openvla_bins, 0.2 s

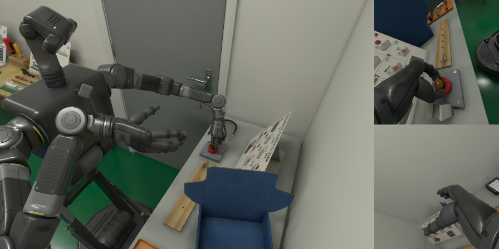R -48 -8 614, 77 -31 56, 61 61 -50, 96, tips 15 -12 123, 21 106 124, 4 106 125, -13 107 122, -28 104 102. L 137 99 1248, -1 75 66, 5 -66 75, 30, tips 15 -24 124, 24 -69 126, 7 -69 125, -10 -42 57, -22 -41 51. Base. Camera 962, 0 -75 -66

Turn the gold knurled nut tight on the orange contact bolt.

128 128 128 128 128 128 255 128 128 128 128 128 128 128 128 128 128 128 128 128 128 128 128 128 128 129 71 77 83 128 128 128 128 128 128 128 128 128 128 129 131 128 128 129 128 128 128
